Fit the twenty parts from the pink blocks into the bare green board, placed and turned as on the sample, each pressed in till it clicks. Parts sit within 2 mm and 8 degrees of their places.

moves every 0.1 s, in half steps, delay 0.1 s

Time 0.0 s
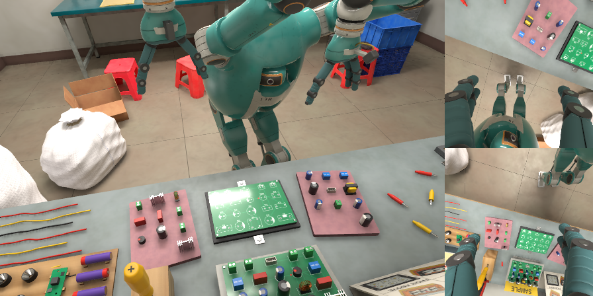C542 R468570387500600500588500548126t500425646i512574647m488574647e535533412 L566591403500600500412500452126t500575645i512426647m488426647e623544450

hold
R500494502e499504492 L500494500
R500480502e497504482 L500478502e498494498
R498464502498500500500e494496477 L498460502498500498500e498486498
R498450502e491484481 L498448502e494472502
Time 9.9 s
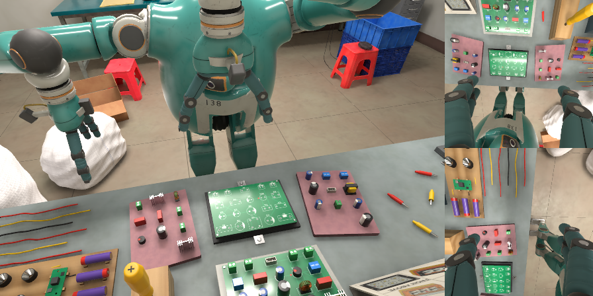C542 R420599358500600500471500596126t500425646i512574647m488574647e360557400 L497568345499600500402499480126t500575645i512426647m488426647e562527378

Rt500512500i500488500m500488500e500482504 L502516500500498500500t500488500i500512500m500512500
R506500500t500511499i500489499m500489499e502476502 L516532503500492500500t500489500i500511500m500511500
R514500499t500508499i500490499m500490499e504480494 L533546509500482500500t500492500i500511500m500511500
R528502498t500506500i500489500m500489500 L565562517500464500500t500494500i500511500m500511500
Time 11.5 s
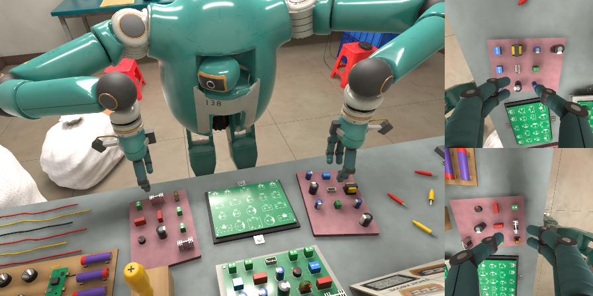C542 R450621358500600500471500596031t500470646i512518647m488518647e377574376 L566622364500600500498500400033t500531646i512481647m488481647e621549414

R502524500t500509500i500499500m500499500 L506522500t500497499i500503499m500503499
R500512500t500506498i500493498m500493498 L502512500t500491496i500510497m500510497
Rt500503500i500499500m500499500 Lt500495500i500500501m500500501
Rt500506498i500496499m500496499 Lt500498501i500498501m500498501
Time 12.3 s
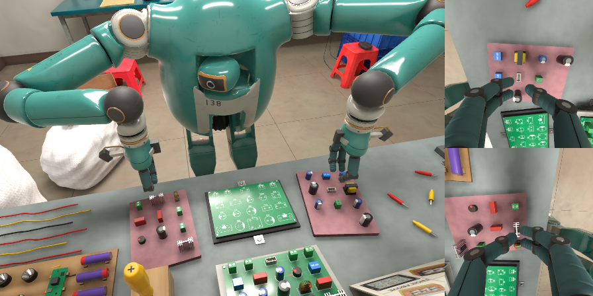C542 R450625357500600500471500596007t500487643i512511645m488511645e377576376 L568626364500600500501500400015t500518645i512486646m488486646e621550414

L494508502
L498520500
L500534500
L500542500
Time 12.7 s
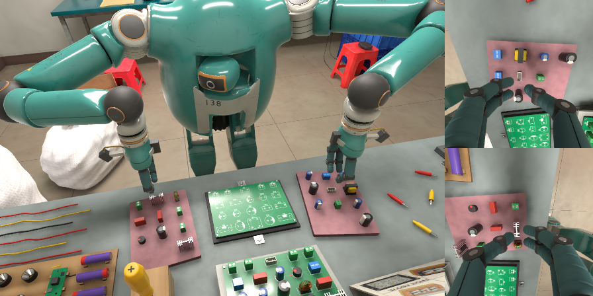C542 R450625357500600500471500596014t500484645i512515646m488515646e377576376 L567629364500600500500500400017t500518645i512484646m488484646e621553413

L500544500
L500540500e497514492
L500534500
L500526500
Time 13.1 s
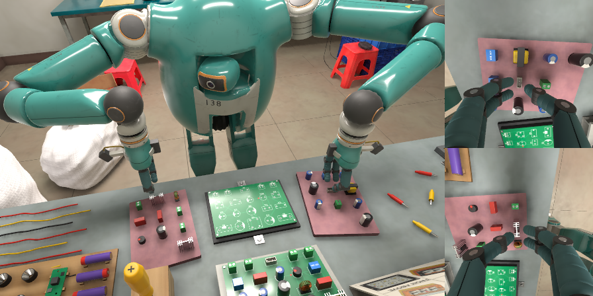C542 R450625357500600500471500596015t500484645i512515646m488515646e377576376 L566638364500600500500500400017t500518645i512484646m488484646e620557411

L500518500
L500512500
hold
hold
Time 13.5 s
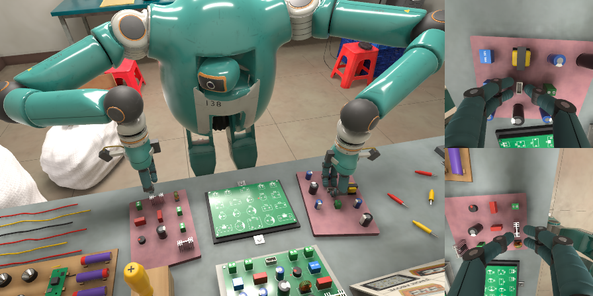C542 R450625357500600500471500596015t500484645i512515646m488515646e377576376 L566642364500600500500500400017t500518645i512484646m488484646e620558411

hold
Lt500496500i500504500m500504500
hold
Lt500496500i500505500m500505500
Lt500496500i500505500m500505500
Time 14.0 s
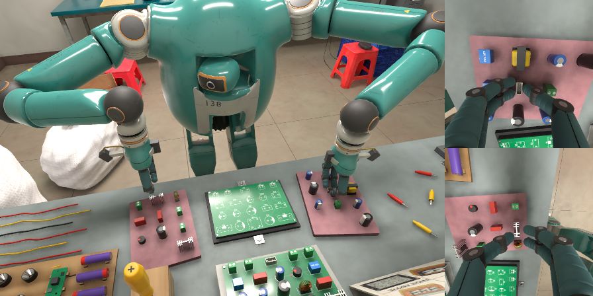C542 R450625357500600500471500596015t500484645i512515646m488515646e377576376 L566642364500600500500500400010t500514645i512487646m488487646e620558411

Lt500496500i500505500m500505500
Lt500501500i500501500m500501500
Lt500494497i500504498m500504498
Lt500487494i500509496m500509496
Lt500483492i500512494m500512494
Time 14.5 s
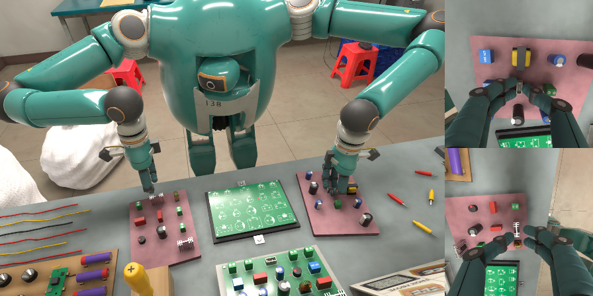C542 R450625357500600500471500596015t500484645i512515646m488515646e377576376 L566642364500600500500500400006t500513645i512490646m488489647e620558411

hold
Li500512495m500513495
hold
hold
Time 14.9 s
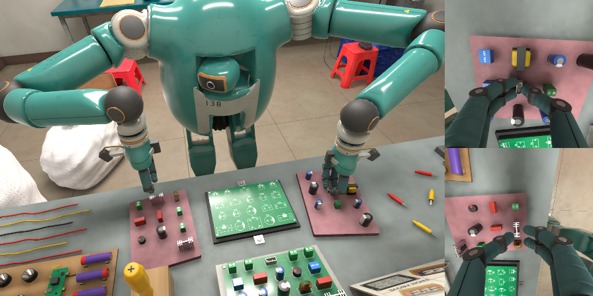C542 R450625357500600500471500596015t500484645i512515646m488515646e377576376 L566642364500600500500500400004t500511645i512490646m488490646e620558411

L500490500
L500478500
L496464500
L484456501500498498500
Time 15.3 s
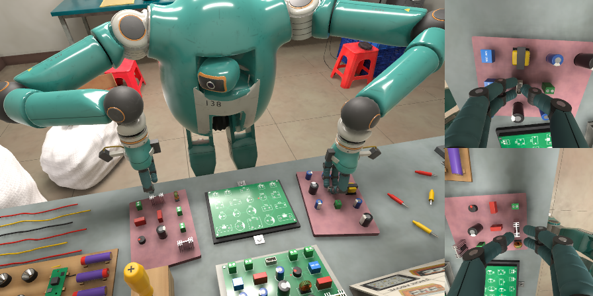C542 R450625357500600500471500596015t500484645i512515646m488515646e377576376 L566639364500600500500500400004t500511645i512490646m488490647e621556411

L454452502500496498500
L420454501502494500500
L392464501502490500500e447494432
L377476504502488500500e430498420
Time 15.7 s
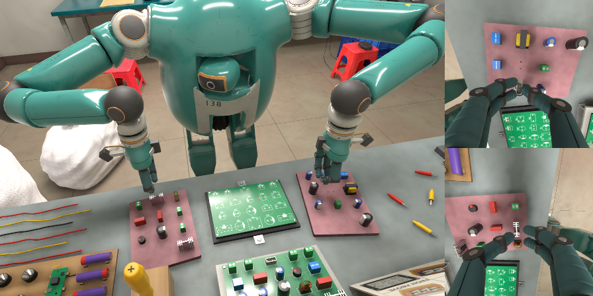C542 R450625357500600500471500596015t500484645i512515646m488515646e377576376 L553628365500600500504500400004t500511645i512490646m488490647e613554401

L373488504502488500500e418508419
L373502504504488500500e408516422
L375516502502490500500
L383530503502490500500
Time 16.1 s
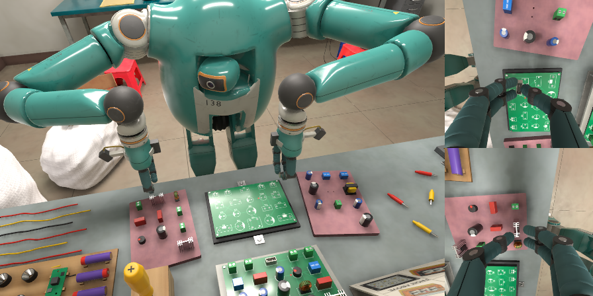C542 R450625357500600500471500596015t500484645i512515646m488515646e377576376 L525627366500600503513502401004t500511645i512490646m488490647e593557384

L409538503502492502500
L444538501500494502500
L474532502
L494524500
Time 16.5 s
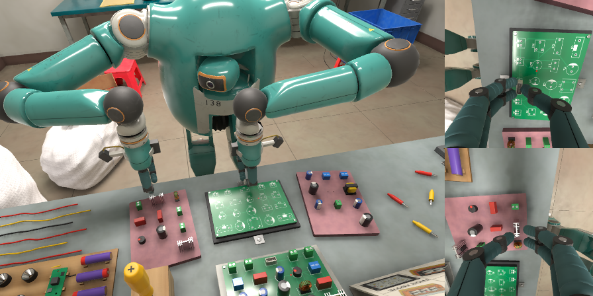C542 R450625357500600500471500596015t500484645i512515646m488515646e377576376 L508635366500600504519504402004t500511645i512490646m488490647e580563378

L500512500
hold
L500500500
hold
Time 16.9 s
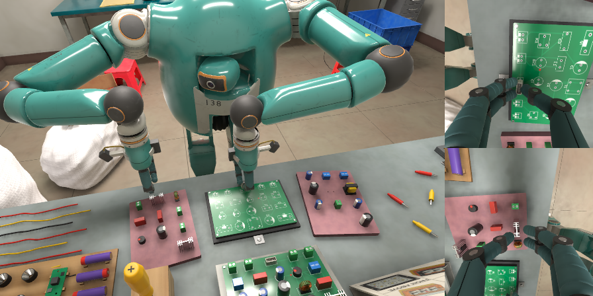C542 R450625357500600500471500596015t500484645i512515646m488515646e377576376 L508637366499600503519503402004t500511645i512490646m488490647e580564378

hold
hold
R506500500 L500504498504498502500
R512502499 L498510496508496505500
R510512499 L498510498506496504500
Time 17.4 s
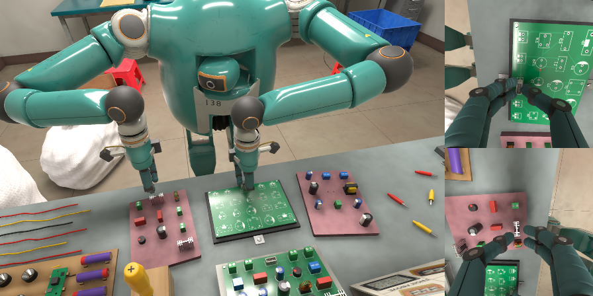C542 R451625357500600500471500596015t500484645i512515646m488515646e379577375 L507638366498600506520507402004t500511645i512490646m488490647e581565379

R502524500 L500508500
R498532500 L500506500t500485493m500513494
R498536500500500502500 L500506500
R500532500 L500506500
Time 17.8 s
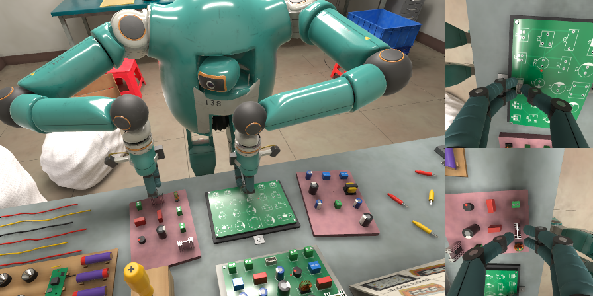C542 R451632357500600500471500596015t500484645i512515646m488515646e379580376 L507639366497600507521507402004t500511645i512490646m488490646e581567379

R500526500
R500518500 L500502500
R500510502
R500504500
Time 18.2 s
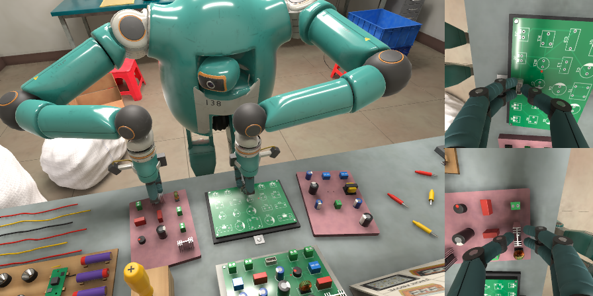C542 R452636357500600500471500596015t500484645i512515646m488515646e379582377 L507640366497600507521507402004t500511645i512490646m488490646e581567379

R500502500
hold
hold
Rt500504500i500496500m500496500 Lt500489495i500509496m500510495
Lt500496499i500503499m500503499
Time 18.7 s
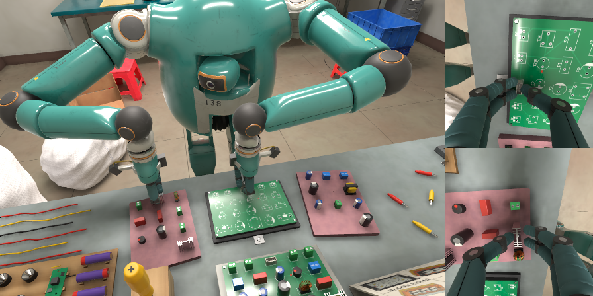C542 R452636357500600500471500596013t500484645i512515646m488515646e379582377 L507640366497600507521507402004t500511645i512490646m488490646e581567379

Rt500505500i500495500m500495500 L500502500t500501500i500499500m500499500
Rt500505500i500495500m500495500 Lt500502500i500498500m500498500
Rt500505500i500495500m500495500 Lt500503500i500497500m500497500
Rt500501500i500499500m500499500 Lt500504500i500497500m500497500
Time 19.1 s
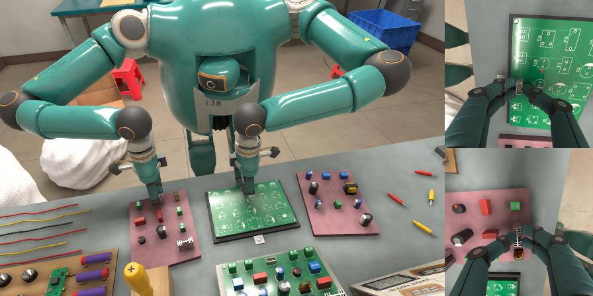C542 R452636357500600500471500596005t500489646i512510647m488510647e379582377 L507640366497600507521507402009t500513645i512488646m488488647e581567379

Rt500507497i500495498m500495498 Li500497500
Rt500513493i500490495m500490495
Rt500517491i500487494m500487494 Lt500503500
hold
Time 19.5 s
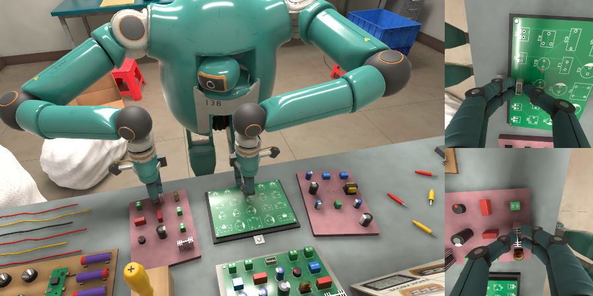C542 R452636357500600500471500596002t500490645i512509646m488509646e379582377 L507640366497600507521507402014t500516644i512485646m488485647e581567379

Rt500516492i500487494m500487494 L500500500
L500498500t500502501
hold
L500490498t500499501i500499500m500498500
L500484496t500499500
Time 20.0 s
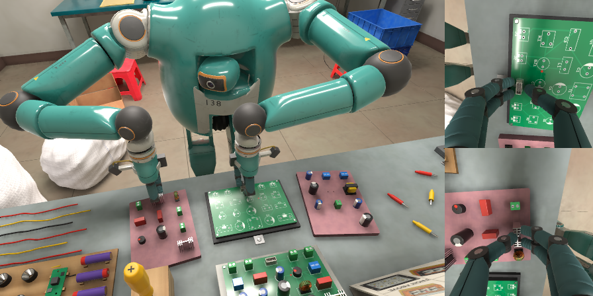C542 R452636357500600500471500596002t500490645i512509646m488509646e379582377 L507640366497600507521507402016t500518645i512485646m488485647e581566379

L503484492496502498500
L503490486492504495500i500499500
L503496484492502497500
L503502486492502497500
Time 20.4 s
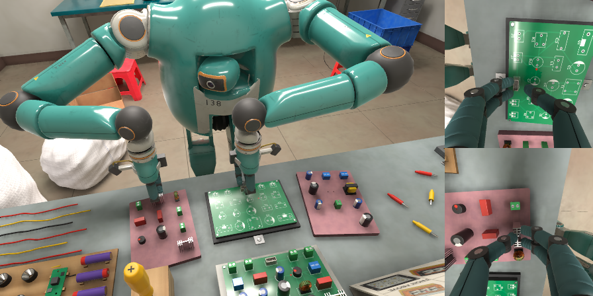C542 R452636357500600500471500596002t500490645i512509646m488509646e379582377 L508637363499600503519503402017t500517645i512484646m488484647e581564378

L503508492
L500514498
L500518498
L500522498i500499501
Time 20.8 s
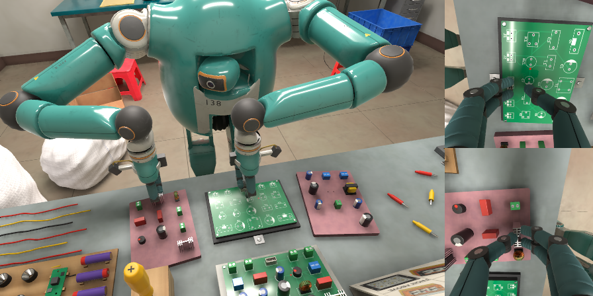C542 R452636357500600500471500596002t500490645i512509646m488509646e379582377 L508638362499600501519501402016t500517645i512484645m488484646e580565378

L502522498m500498501
Lm500497502
L500512498i500497503
L500504498m500496503
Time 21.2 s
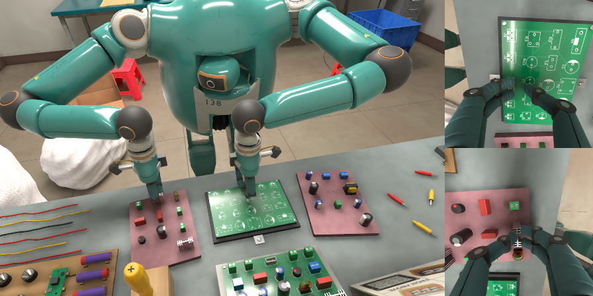C542 R452636357500600500471500596002t500490645i512509646m488509646e379582377 L508638362499600501518501402015t500517645i512485645m488485645e580565378

L500502498i500496504m500496503
hold
Li500497502m500497502
hold
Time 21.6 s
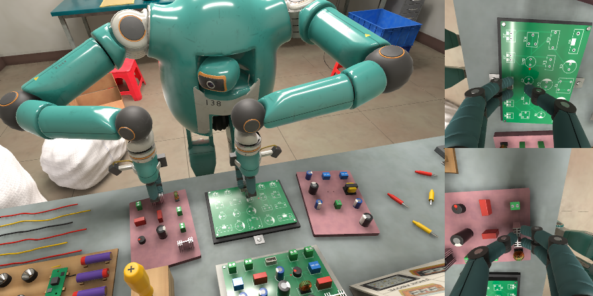C542 R452636357500600500471500596002t500490645i512509646m488509646e379582377 L508637362500600501519501402017t500517645i512483647m488483647e580564378

R500498500 Lm500497501
R500490500 L500504502i500497501
R502478498 L500498502
R513468493 L500488502i500497500m500497500
R529462486500502500500 L502478500i500499499m500500499
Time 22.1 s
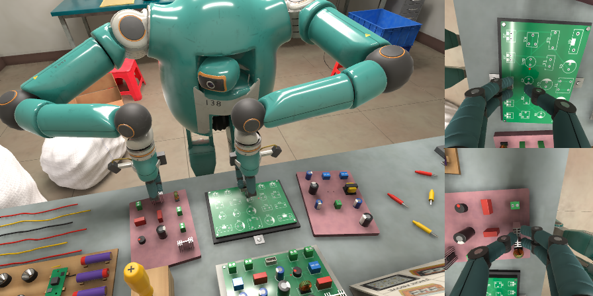C542 R452633357499600500471500596002t500490645i512509646m488509646e380581375 L508637362500600501519501402019t500517645i512481648m488481648e581564378

R554468474502504500500e550490452 L520474506500496500500i500502499m500502499
R575478464504504500500e569488439 L541476513500490500500i500502499e541476515
R586488459504506500500e581486438 L572484522500484500500e568476532
R590496459502506500500e585486447 L596492530500480500500
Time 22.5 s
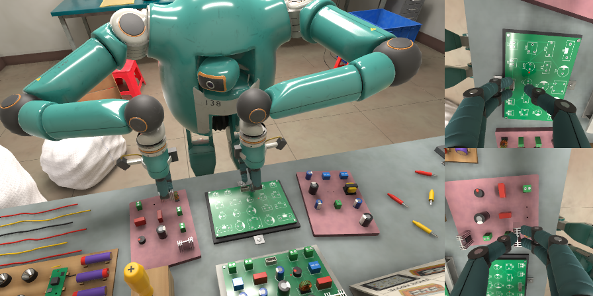C542 R465626351499600502473498596002t500490645i512509646m488509646e395578363 L515631364500600500524500403018t500517645i512482647m488482647e590559382

R590500457502506500500e588494455 L608498535500478500500
R590500457502506500500 L609500537500476500500
R585502461502504500500 L610502535502476500500
R577502462500504500500 L604500533500478498500
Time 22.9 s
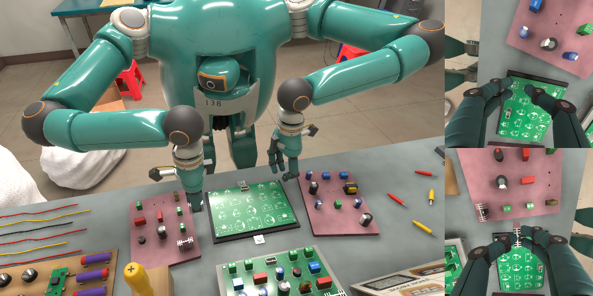C542 R485626342499600505478495597002t500490645i512509646m488509646e415578354 L539631371499600500540500408017t500517645i512483647m488483647e611556398

R558510473500504500500 L578500526500484498500
R536516483 L551502516500490500500
R515520491 L525510508
R504520496 L506514502
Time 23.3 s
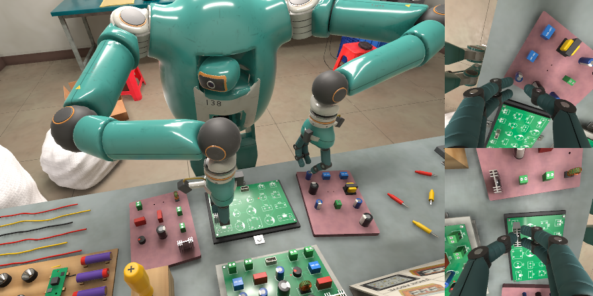C542 R496629337498600506480494598002t500490645i512509646m488509646e425579353 L554631376500600499550499413017t500517645i512483647m488483647e619554410

R500514500
L500502498
hold
hold
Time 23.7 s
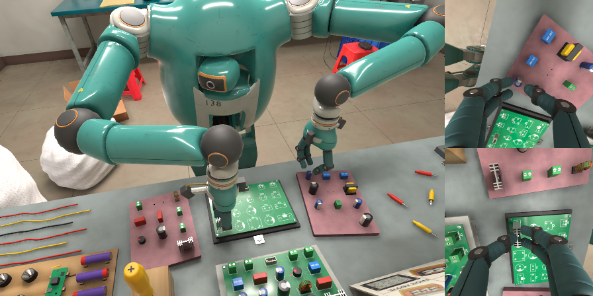C542 R497631337499600505479495598002t500490645i512509646m488509646e424580353 L554633376500600499550500413017t500517645i512483647m488483647e619555409

R502506502 L498508500t500501501
R502510504500498500500 L498514498
R502510502 L500520498t500501500
R500508500 L500520500
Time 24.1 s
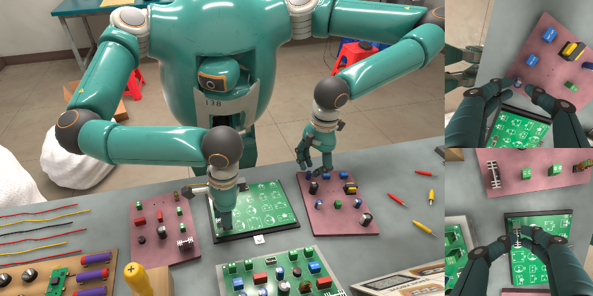C542 R497632337499600505479495598002t500490645i512509646m488509646e425581353 L554636376500600499550500413018t500518646i512483647m488483647e619557409

R500508500 L500520502
R500506500 L500516500
R500506500 L500510500
L500506500
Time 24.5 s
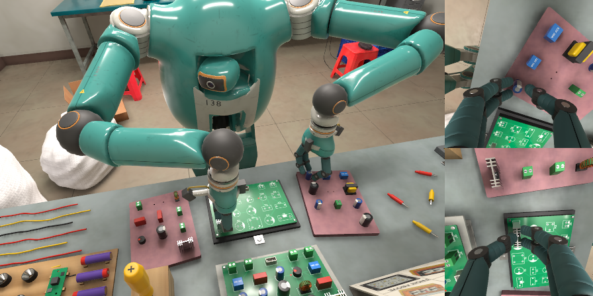C542 R497634337499600505479495598002t500490645i512509646m488509646e425581353 L554639376500600500550500413019t500518645i512483647m488483647e619559408

R500502500
hold
hold
R500506500 Lt500496500i500505500m500506500
R500512500
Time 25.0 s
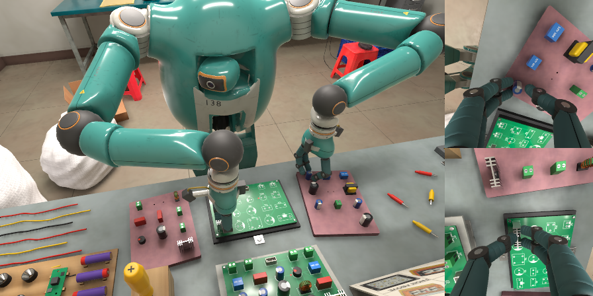C542 R497634337499600505479495598002t500490645i512509646m488509646e425582353 L554639376500600499550500413017t500518645i512484647m488484647e619559408

R500514500 Lt500496500i500505500m500506500
R498518500502500502500 Lt500496500i500505500m500506499
R498520500 Lt500496500i500505500m500506499
R498516500t500514493i500486494m500486494 Lt500501500i500506500m500501500
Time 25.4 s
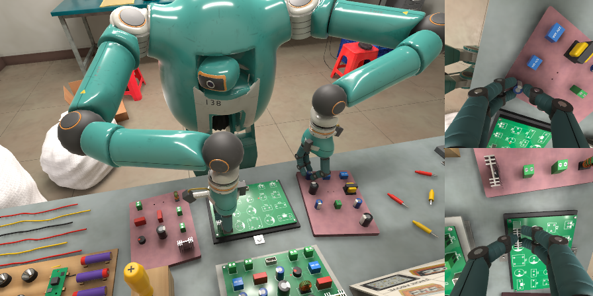C542 R497635337498600505479494598001t500491644i512510646m488509646e425582354 L554639376500600499550500413007t500514646i512489647m488490647e619559408

R498504502t500515493i500487495m500487495 Lt500494498i500504498m500505498
R500492502 Lt500487495i500508496m500510496
R500492500 Lt500482491i500511494m500513494
Lt500486493i500510495m500511495
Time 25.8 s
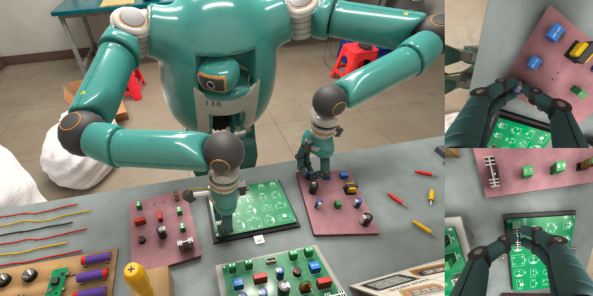C542 R497635337498600506479494598002t500490645i512509646m488509646e425582353 L554639376500600500550500413004t500512645i512491646m488491647e619559408

Lt500490495i500508496m500509496
hold
Rt500513494i500491496m500491496 L500498500
R500498500t500504498i500497499m500497499 L500490500e498488498
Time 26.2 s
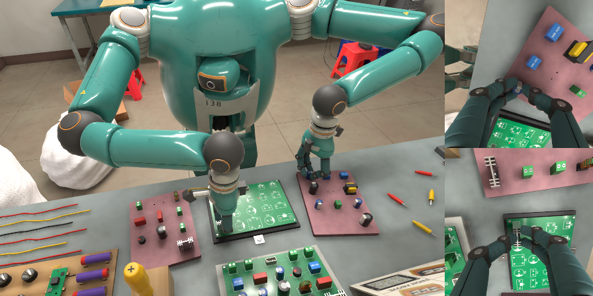C542 R497634337498600506479494598002t500490645i512509647m488509646e425581353 L554639376500600499550500413005t500512645i512491646m488491647e619559408

R500500500t500499500i500501500m500501500 L498480500e498482498
R500502500t500498500i500502500m500502500 L496476500502506500500
Rt500497500i500503500m500503500 L492476497502516500500
Rt500496500i500504500m500504500 L485484493500532498500
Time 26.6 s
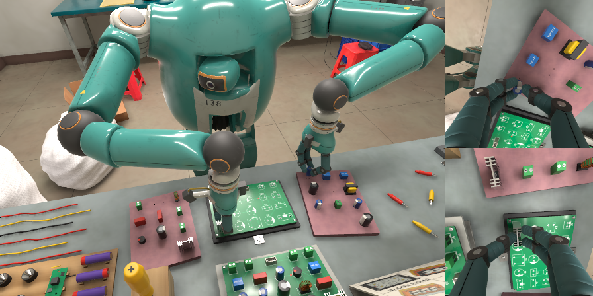C542 R497634337498600505479494598007t500488645i512512647m488512647e425581353 L553634375500600500545500411005t500512645i512491646m488491647e618555408

R500500500t500496500 L475494490500546498500
R498490500 L467498485500562500500
R498480500500498500500 L459500483500578500500e471500464
R496476502500494500500 L455500482500588498500t500489495m500510496e463498457
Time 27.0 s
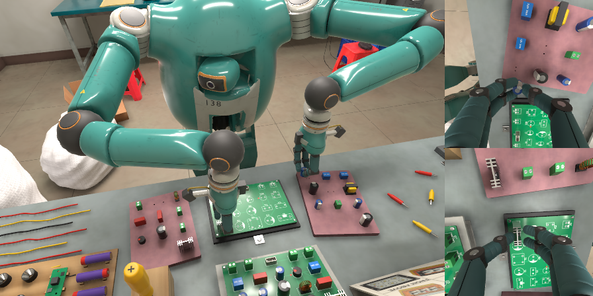C542 R497632337498600505478494597014t500484645i512515647m488515647e425580353 L546633373500600500500500400005t500512645i512491646m488491647e613556401

R490476505500488498500 L453500480500592498500t500487494i500509496m500511495e461500459
R479482508500476498500 L451502480500592500500t500486493i500511495m500512494e461502461
R473490512500464498500 L451500480500592500500t500485493m500513494
R464500517500456498500 L453500482500592498500
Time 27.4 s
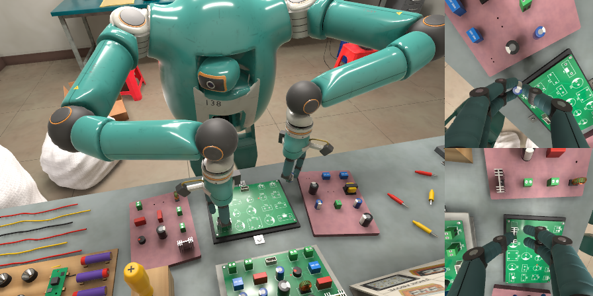C542 R493629339498600505461495592014t500484645i512515647m488515647e420578353 L536634368501600499435500424004t500512644i512491646m488491646e604556392

R458500519498450496500 L451498480500594498500
R456502519500448496500 L451500480500594498500
R457500517500448498500 L453500480500594498500e454494470
R459498517500448498500 L453500480500592498500
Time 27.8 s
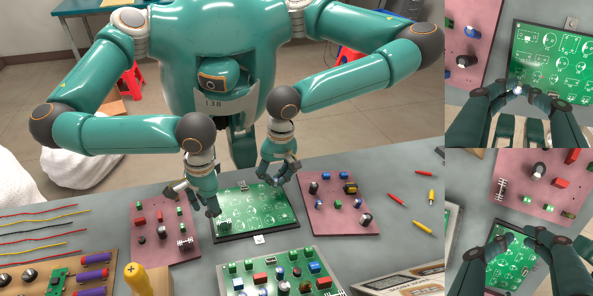C542 R483629343499600503429498570014t500484645i512515647m488515647e410577356 L525633364502600498401501486004t500512645i512491646m488491646e594556385

R458500519500448498500 L453500480502592498500
R458500519500448498500 L453500482502590498500
R458500519498448498500 L457500482500584498500
R462500517498452498500 L465500485500570498500
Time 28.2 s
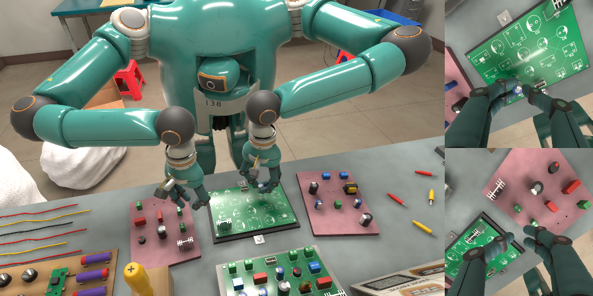C542 R474629347500600501407500536014t500484645i512515647m488515647e400575359 L515633360502600498414503551004t500512645i512491646m488491646e584556379

R467500513500460500500 L473500490500554500500
R477502508500472500500 L481500492500538500500
R488502505500484500500 L490502495500522500500
R494508502500492500500 L496508498500510500500
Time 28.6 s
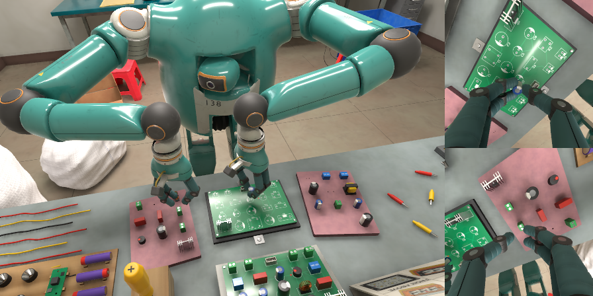C542 R469629349500600500401500515014t500484645i512515647m488515647e394573362 L510633358502600497434503575004t500512645i512491646m488491646e580556378

R498512502 L500514500
R500510500 L500510500
R500504500
hold
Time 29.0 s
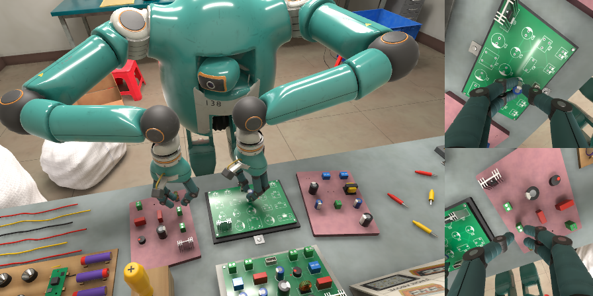C542 R468631349500600500401500513014t500484645i512515647m488515647e394574362 L510635358502600497435503576004t500512645i512491646m488491646e580557378

hold
R500508502500502500500t500498500i500501499m500502499 L500504500500502498500
R502518502500504500500 L500508500500504496500
R502526500500504500500t500499500i500501500m500501500
R500528500 L500504500
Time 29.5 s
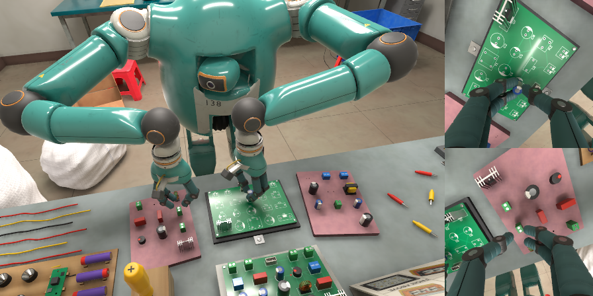C542 R468633349500600500401500515017t500482645i512516646m488516646e394576363 L510636358503600497436504577004t500512645i512491646m488491646e579558377

R498526500 L500506500
R498522500 L500506500
R500514500 L500504500
R500508500 L500504500
